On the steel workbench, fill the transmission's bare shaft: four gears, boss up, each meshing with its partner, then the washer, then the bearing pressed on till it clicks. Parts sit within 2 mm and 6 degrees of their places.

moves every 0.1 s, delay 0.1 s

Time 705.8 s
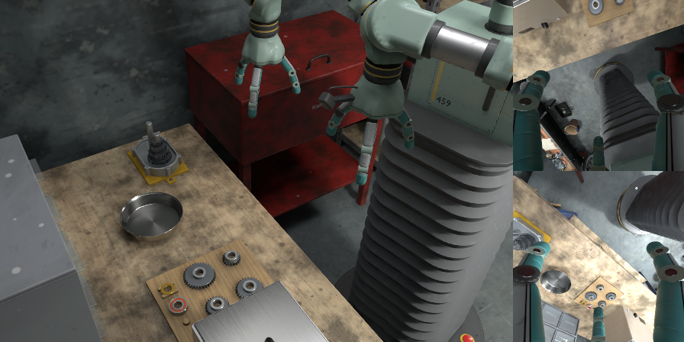C541 R505653502500600500569500428142t500418647i571541647m429541647e523580569 L551637430500600500431500572142t500582647i571459647m429459647e614587398

R502498500 L502499500
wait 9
B501497498
B505491492
B509482483
B513472474
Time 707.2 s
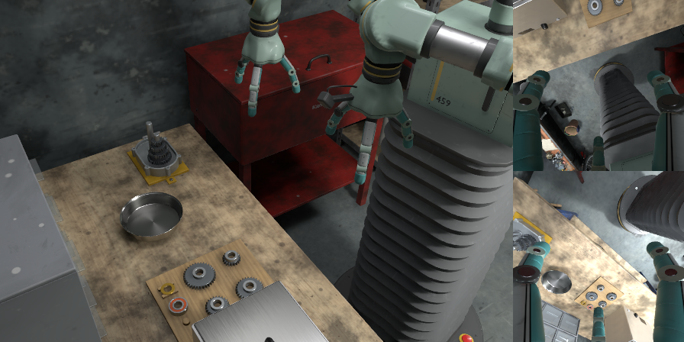C541 R505652503499600500569500427142t500418647i571541647m429541647e522580571 L550637431500600500432500573142t500582647i571459647m429459647e611587399

B517462466
B521454459
B524448453
B525444448
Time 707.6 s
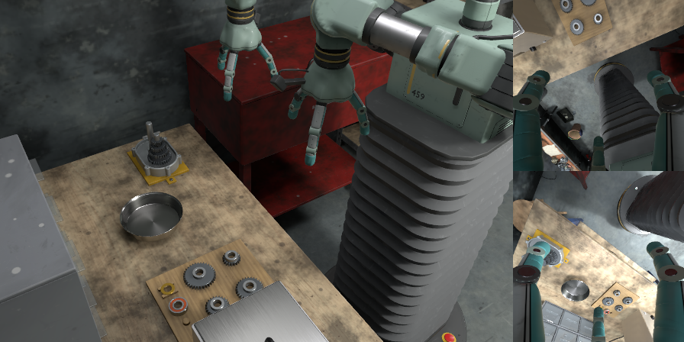C541 R490653521500600500562500421142t500418647i571541647m429541647e514580587 L528637445500600500439500579142t500582647i571459647m429459647e587587408

B526440445
R504498501 B527438444
B527438444
B526439445
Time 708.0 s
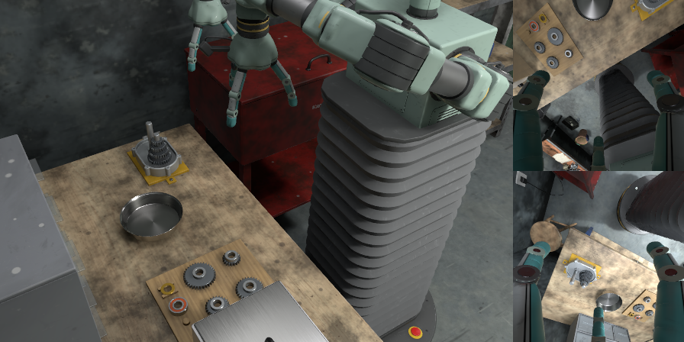C541 R469653555500600500549500413142t500418647i571541647m429541647e504580616 L496637474500600500452500588142t500582647i571459647m429459647e548587428

B525442448
B524447452
B521454457
B518461464
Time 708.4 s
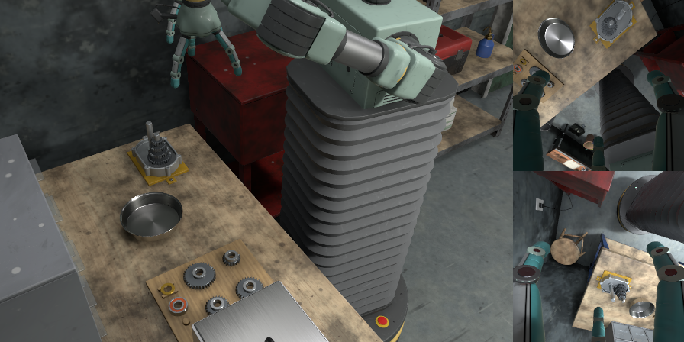C541 R454653591500600500535500406142t500418647i571541647m429541647e498580646 L468637507500600500466500594142t500582647i571459647m429459647e514587452

B514470472
B511479481
B506488489
hold
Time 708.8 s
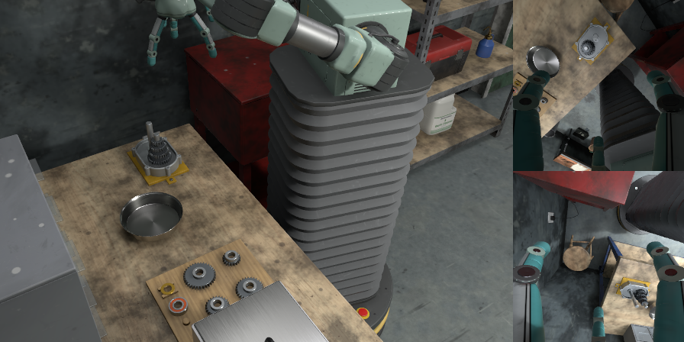C541 R449653612500600500527500404142t500418647i571541647m429541647e497580662 L455637527500600500474500596142t500582647i571459647m429459647e496587468

hold
hold
hold
hold
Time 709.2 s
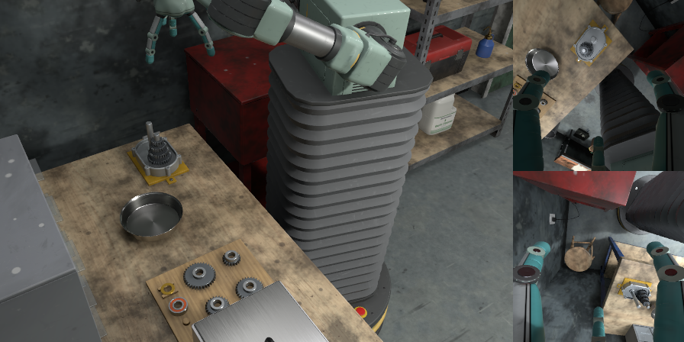C541 R449653612500600500526500403142t500418647i571541647m429541647e497580664 L455637527500600500474500597142t500582647i571459647m429459647e495587470

hold
hold
hold
hold
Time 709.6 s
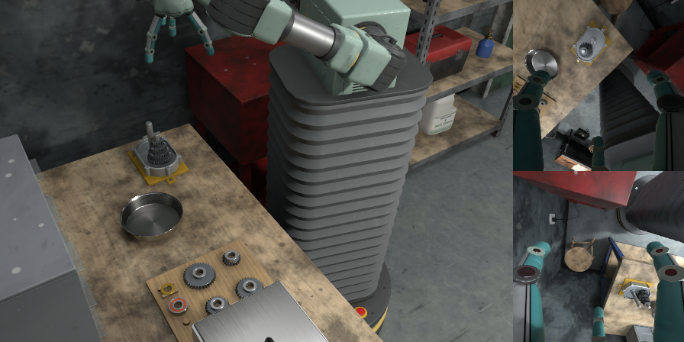C541 R449653614500600500526500403142t500418647i571541647m429541647e497580664 L454637528500600500474500597142t500582647i571459647m429459647e494587471

R502498498 L508509485500498500500t500496500i496502500m504502500
L512520472500497500500t500488500i489506500m511506500
R501499500 L516531458500496500500t500488500i490506500m510506500
L519537450500496500500t500490500i491506500m509506500
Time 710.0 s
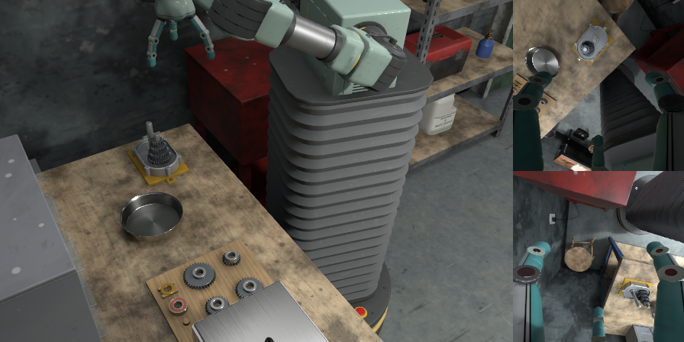C541 R449653613500600500526500403142t500418647i571541647m429541647e497580664 L456640525500600500473500596138t500577647i566462647m434462647e495589466

L521539446500495500500t500493500i491506500m509506500
L523540445500495500500t500495500i490506500m510506500
L523540445500495500500t500495500i490505500m510505500
L523540445500495500500t500494500i490505500m510505500
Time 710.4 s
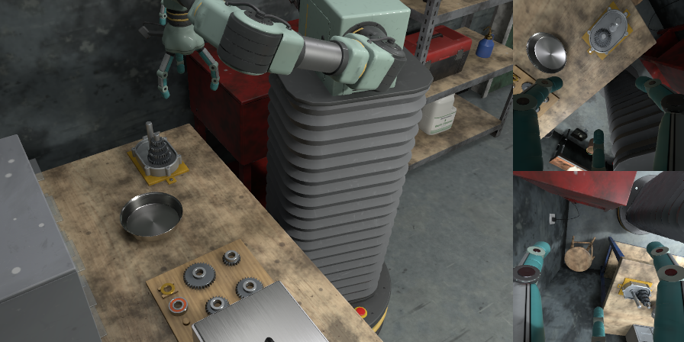C541 R449653613500600500526500403142t500418647i571541647m429541647e497580664 L462652508500600500468500595111t500565647i554469647m446469647e500597449

L522541445500495500500t500493500i490505500m510505500
L522541445500495500500t500492500i490506500m510506500
L522541445500496500500t500491500i490506497m510506497
L522540445500496500500t500491499i490506492m510506492
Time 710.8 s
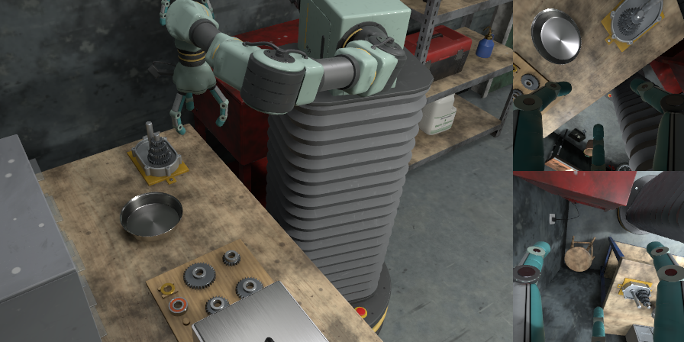C541 R449653613500600500526500403142t500418647i571541647m429541647e497580664 L468666490500600500463500593088t500558647i543475647m457475647e510607433

L522540445500496500500t500491500i490506489m510506489
L522540445500495500500t500491499i490506489m510506489
L522540446500495500500t500488493i490506493m510506493
L522540446499495500500t500488489i497502496m503502496
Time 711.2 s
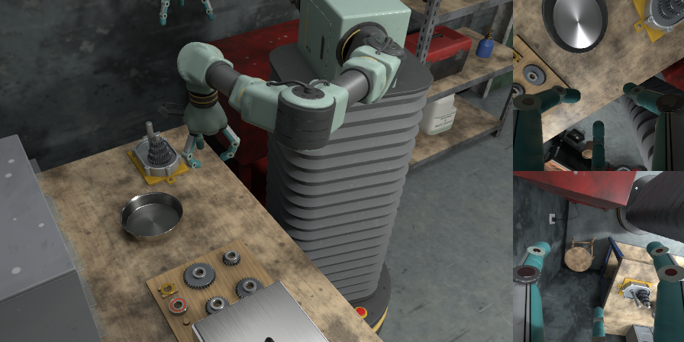C541 R449653613500600500526500403142t500418647i571541647m429541647e497580664 L475680472500600501458499591061t500547647i530483636m470483636e524616421

L521541446499495500500t500488487i498501498m502501498
L521541446499495500500t500489492i498501499m502501499
L521541446500495500500t500492496
L521539447500496500500t500497502i492504496m508504496
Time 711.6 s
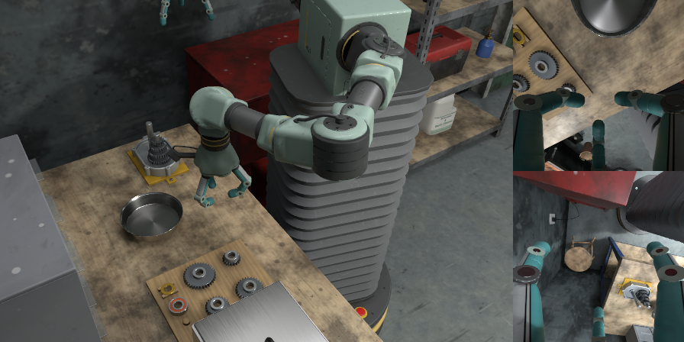C541 R449653613500600500526500403142t500418647i571541647m429541647e497580664 L481694454500600500453500588043t500531633i525486632m475486632e538624413

L520534453500496500500t500507504i499501500m501501500
L516528461499496501500t500502500i500500501m500500501
L511518475t500496497i501499502m499499502
L506508488500498500500t500494497i501499501m499499501
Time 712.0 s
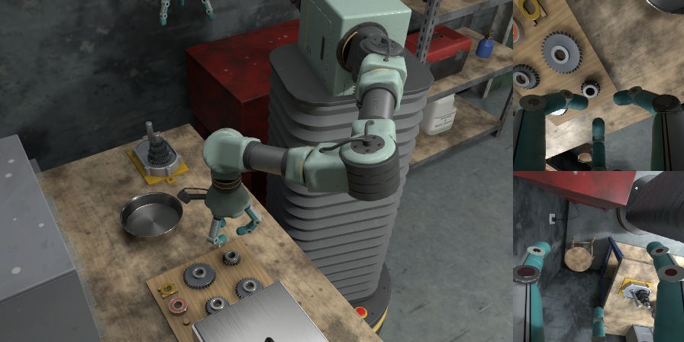C541 R449653613500600500526500403142t500418647i571541647m429541647e497580664 L487706438500600501449500586038t500532636i521488632m479488632e550630409

L502501497500499500500
hold
hold
hold
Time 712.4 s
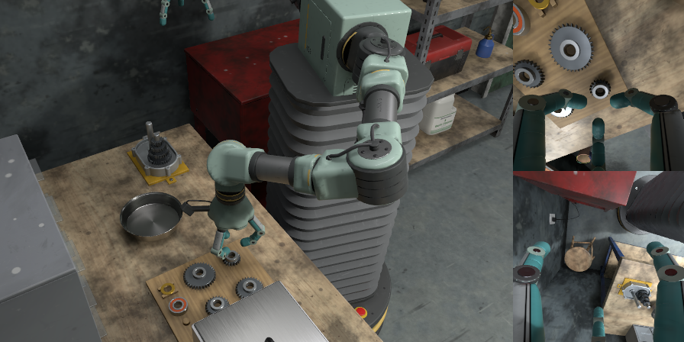C541 R449653613500600500526500403142t500418647i571541647m429541647e497580664 L488708434500600500447500585036t500526633i522487632m478487632e552631409

hold
hold
L501498501
L501497501
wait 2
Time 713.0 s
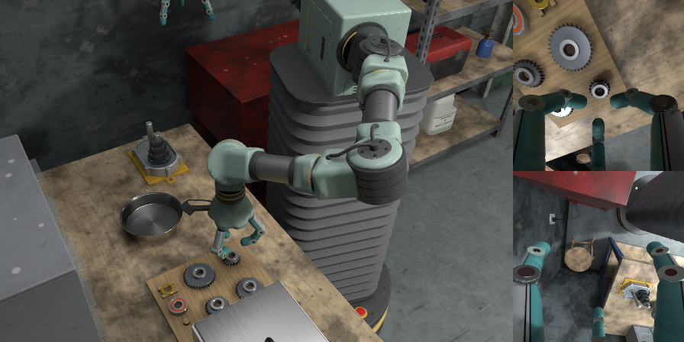C541 R449653613500600500526500403142t500418647i571541647m429541647e497580664 L489708435500600500447500585036t500526633i522487632m478487632e552631409

hold
L501507501
L500516502
L500522502
L500522501
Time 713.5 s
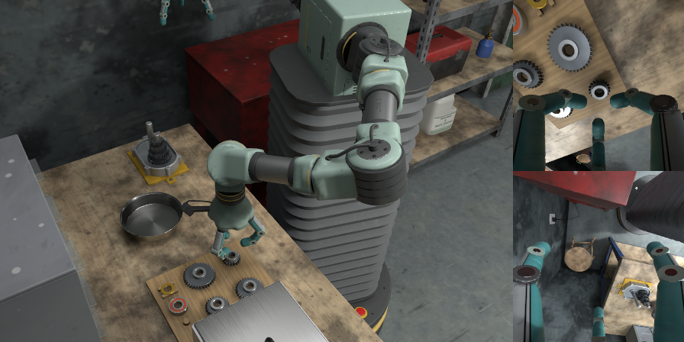C541 R449653613500600500526500403142t500418647i571541647m429541647e497580664 L488710435500600500447500585036t500526633i522487632m478487632e551632409

L500519501
L501516500
L501512501
L501508500
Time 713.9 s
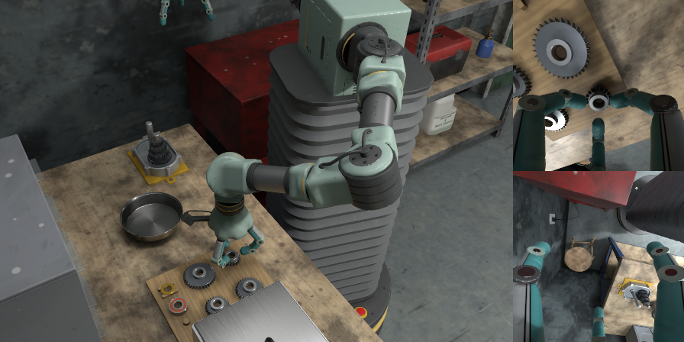C541 R449653613500600500526500403142t500418647i571541647m429541647e497580664 L488717435500600500447500585036t500526633i522487632m478487632e550635409

L501504501
hold
hold
hold
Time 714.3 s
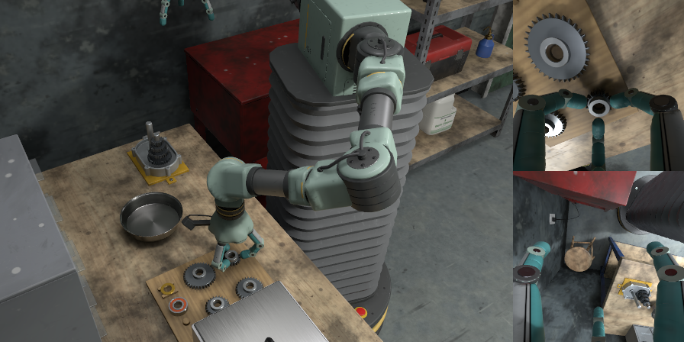C541 R449653613500600500526500403142t500418647i571541647m429541647e497580664 L488719435500600500447500585036t500526633i522487632m478487632e549636409

Lt500496500i497502500m503502500
Li496503500m504503500
Lt500496500
Lt500497500i496503500m504503500
Lt500502500i496502500m504502500
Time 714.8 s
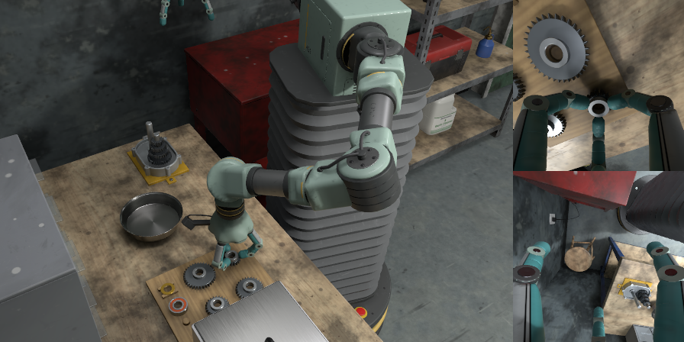C541 R449653613500600500526500403142t500418647i571541647m429541647e497580664 L488719435500600500447500585028t500522633i519489633m481489633e549636409

Li500500499m504502500
Lt500496497i494503496m506503496
Lt500487492i483509487m516509487
Lt500480488i476514480m523513479
Lt500485491i481511485m518510485
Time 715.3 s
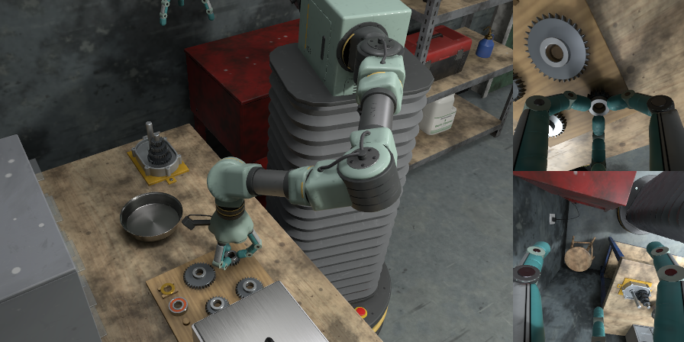C541 R449653613500600500526500403142t500418647i571541647m429541647e497580664 L488719435500600500447500585023t500521632i517490632m485491631e549636409

Lm518510486
hold
hold
L501494500i481512485
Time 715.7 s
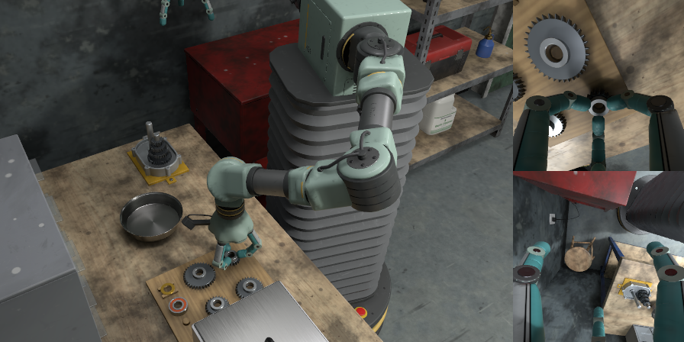C541 R449653613500600500526500403142t500418647i571541647m429541647e497580664 L488719435500600500447500585023t500521632i517490632m485491631e549636409

L501487500
L501476501
L500466503
L496456511t500485490i479513483m519511485
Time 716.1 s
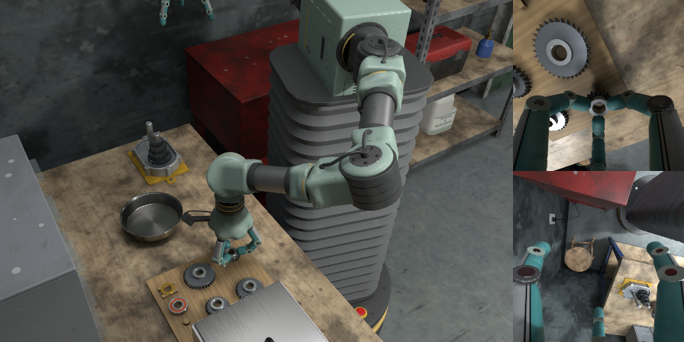C541 R449653613500600500526500403142t500418647i571541647m429541647e497580664 L488715435500600500447500585023t500521632i517490632m485491631e550635409

L490451521t500483488i477514480m521512482
L482453535t500481486i475515477m523513479
L476459545t500480485i474515475m525514477e459480512
L473467553
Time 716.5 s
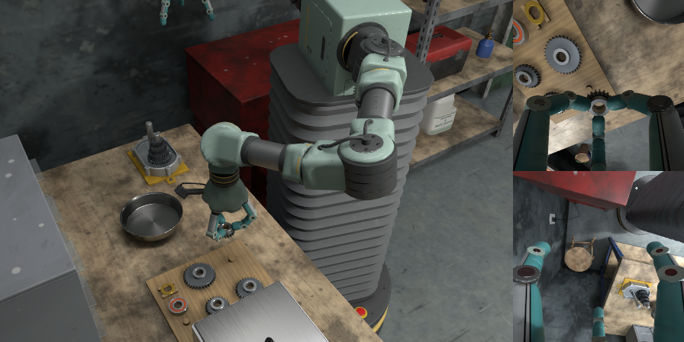C541 R449653613500600500526500403142t500418647i571541647m429541647e497580664 L484700442499600500447499585023t500521632i517490632m484491631e548629410

L471473556
L470476558
L470478558
L470478558
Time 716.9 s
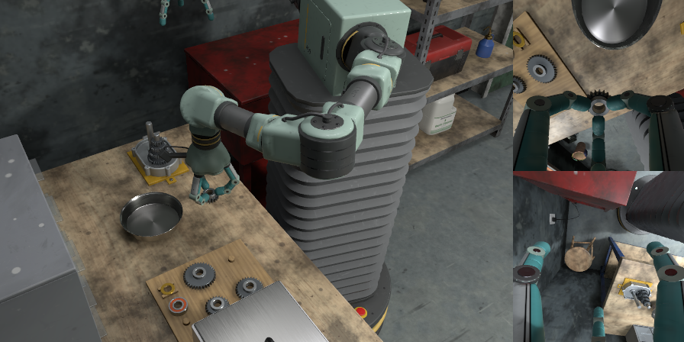C541 R449653613500600500526500403142t500418647i571541647m429541647e497580664 L474692461500600500447500585023t500521632i517490632m484491632e531624415

L470478558
L470478559
L470479558
L469481559
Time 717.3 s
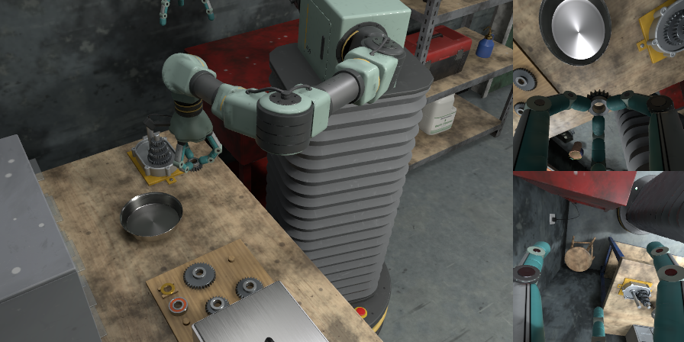C541 R449653613500600500526500403142t500418647i571541647m429541647e497580664 L464685480500600500447500585023t500521632i517490632m484491632e514620426

L469485559
L467488559500499501500t500480485m525514478
L466492558
L466495557
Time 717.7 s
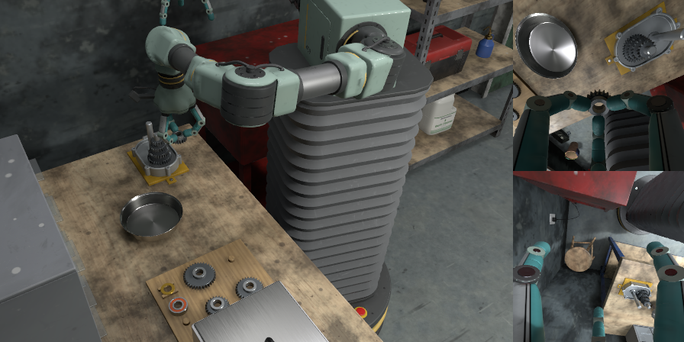C541 R449653613500600500526500403142t500418647i571541647m429541647e497580664 L455681497500600500447500585023t500521632i517490632m484491632e499617442

L467497556
L470498551
L474498544
L480498534
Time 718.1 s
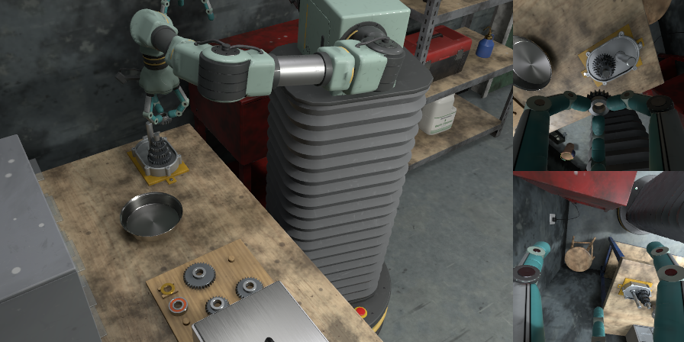C541 R449653613500600500526500403142t500418647i571541647m429541647e497580664 L442680518500600500446500584023t500521632i517490632m484491632e487617461

L486498525
L492498514
hold
hold
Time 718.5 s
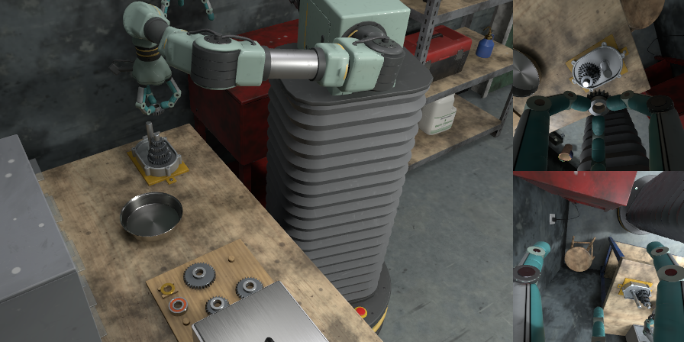C541 R449653613500600500526500403142t500418647i571541647m429541647e497580664 L437680526500600500446500584023t500521632i517490632m484491632e483617472

hold
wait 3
Lt500480484i474516475m525513478
L502499498
hold
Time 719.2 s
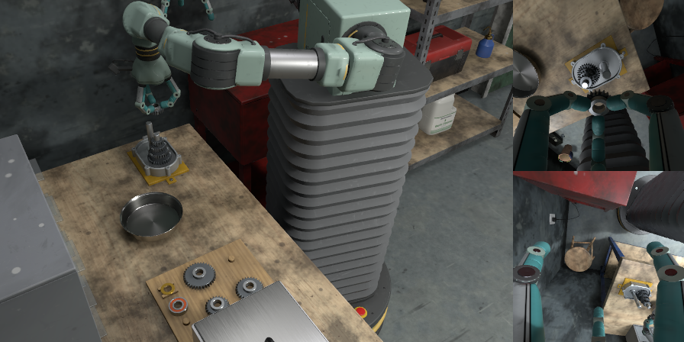C541 R449653613500600500526500403142t500418647i571541647m429541647e497580664 L437680526500600500446500584023t500521632i517490632m485491632e483617472

hold
hold
L502498499
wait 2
L497505502
L491512506500501500500
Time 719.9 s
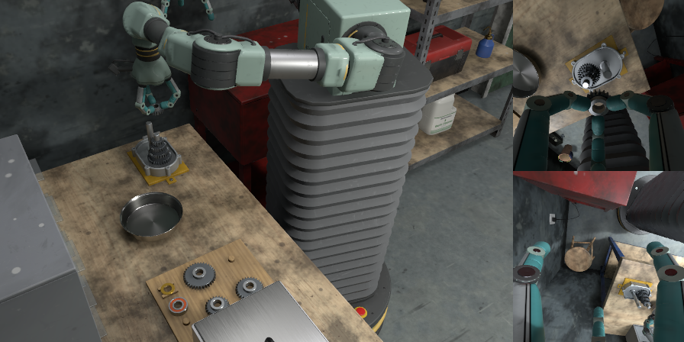C541 R449653613500600500526500403142t500418647i571541647m429541647e497580664 L437680526500600500446500584023t500521632i517490632m485491632e483617472

L486517508
L485518508
L488516507500501500500
L492514505
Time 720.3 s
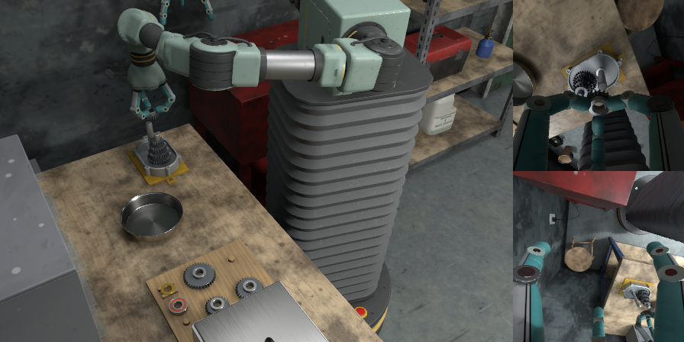C541 R449653613500600500526500403142t500418647i571541647m429541647e497580664 L432685529500600500447500585023t500521632i517490632m485491632e481620476

L496511503m524513479
L499509500501501501500
L501507499
L502507499
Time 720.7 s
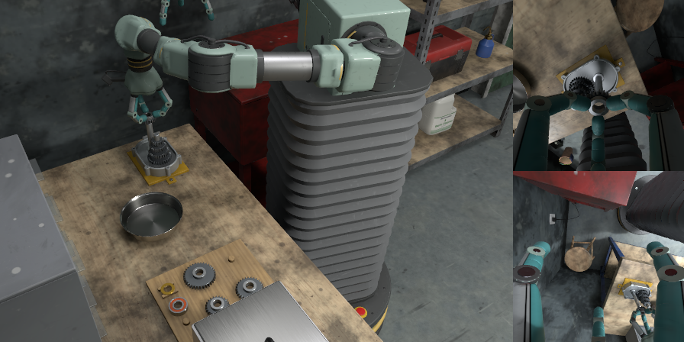C541 R449653613500600500526500403142t500418647i571541647m429541647e497580664 L430690530500600500448500585023t500521632i517490632m485491632e480623479

L502506499
L502506500
L502506500
L502509499
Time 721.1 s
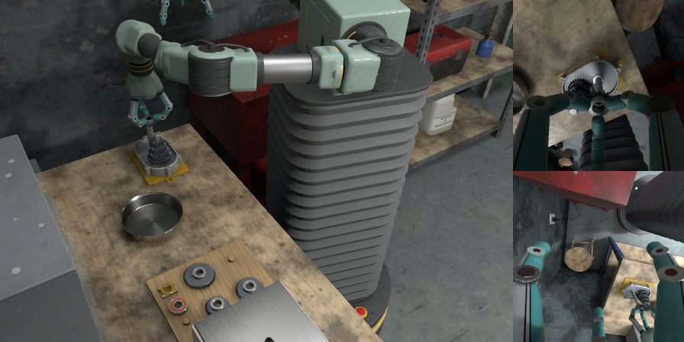C541 R449653613500600500526500403142t500418647i571541647m429541647e497580664 L430692530499600501448499586023t500521632i517490632m485491632e480625479

L502516499
L503522499499500500500
L503528499
L502530499
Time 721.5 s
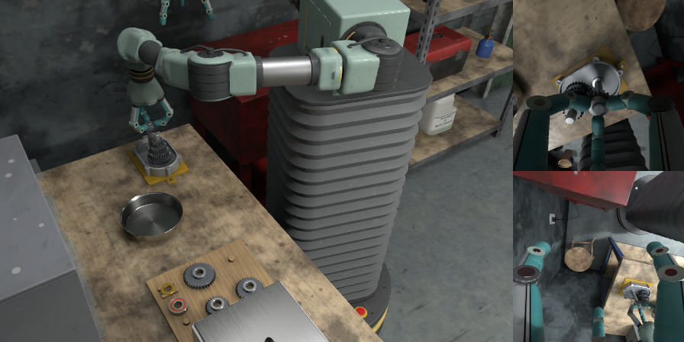C541 R449653613500600500526500403142t500418647i571541647m429541647e497580664 L430698530500600500448500586023t500521632i517490632m485491632e480628479

L502531499
L502530499i473515474m524513480
L503524499
L502516499
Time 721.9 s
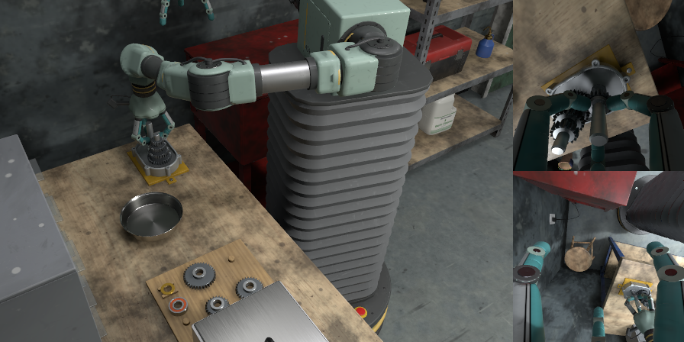C541 R449653613500600500526500403142t500418647i571541647m429541647e497580664 L430708530500600500448500586023t500521632i517490632m485490632e479635480

L503512499
L503509499
L503507499
hold
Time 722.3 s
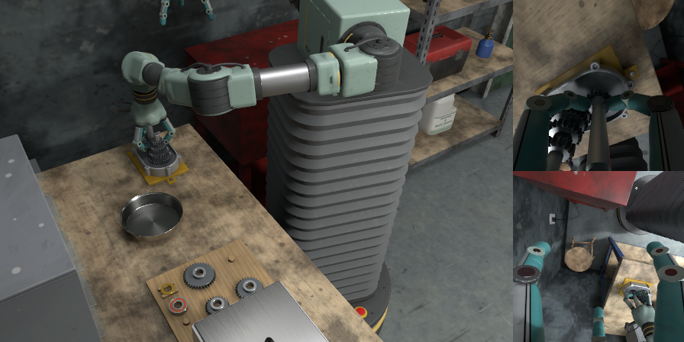C541 R449653613500600500526500403142t500418647i571541647m429541647e497580664 L430713530500600500448500586023t500521632i517490632m485490632e480638481

hold
hold
L503500499t500489493i484509489m514507492
Lt500499500i499500500m501500500
L503499499t500502500i501499500m499499500
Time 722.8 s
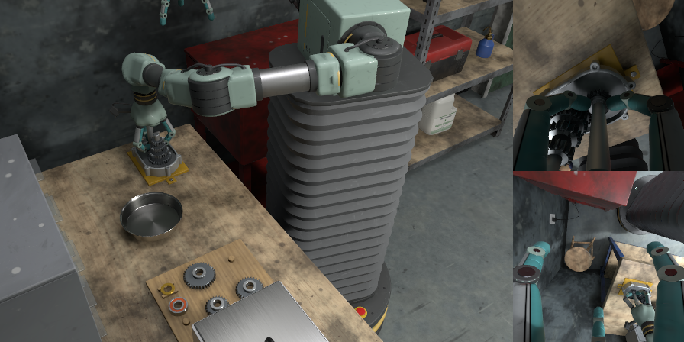C541 R449653613500600500526500403142t500418647i571541647m429541647e497580664 L430713530499600500448500585023t500521632i517490632m485490632e480639481

L502498499t500503500i502498500m497499500
Lt500504500i503498500m496498500
L502495499t500506500i505497500m493496500
L502486499m494497500
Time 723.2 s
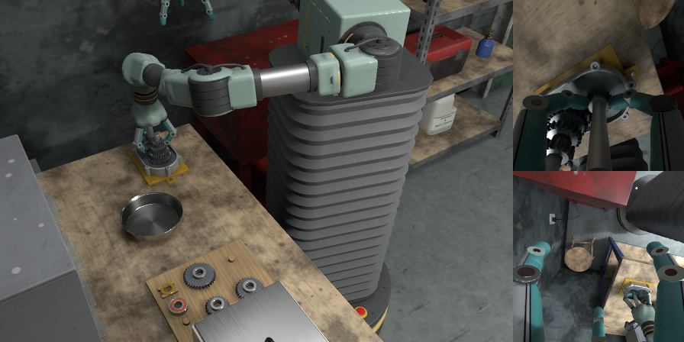C541 R449653613500600500526500403142t500418647i571541647m429541647e497580664 L430713530500600500448500586030t500524632i520488633m482489632e480639481

L502474499t500502501
L501457499i501500500
L501444498
L504437493
